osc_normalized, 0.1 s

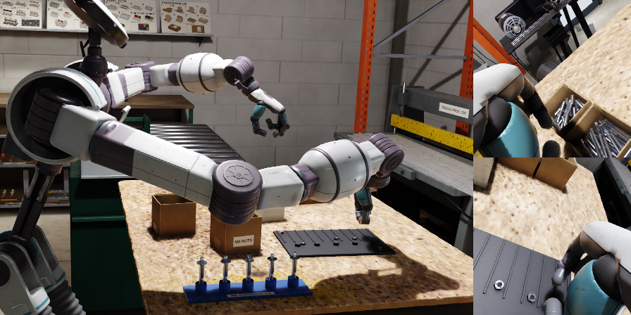R 866 -15 63, 0 -4 -100, 5 100 -4, 8, tips 24 38 133, 26 79 136, 9 54 93. L 617 422 222, 0 0 -100, -100 0 0, 8, tips 24 -38 133, 26 -79 136, 9 -54 93. Base. Camera 482 -1726 615, 1 98 -21, 100 0 4

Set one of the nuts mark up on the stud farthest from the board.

[0.000, 0.000, 0.000, 0.000, 0.000, 0.000, 0.86, 0.000, 0.000, 0.000, 0.000, 0.000, 0.000, 0.000, 0.000, 0.000, 0.000, 0.000, 0.000, 0.000, 0.000, 0.000, 0.87, 0.000, 0.000, 0.000, 0.000, 0.000, 0.000, 0.000, 0.000, 0.000, 0.000, 0.000, 0.000]
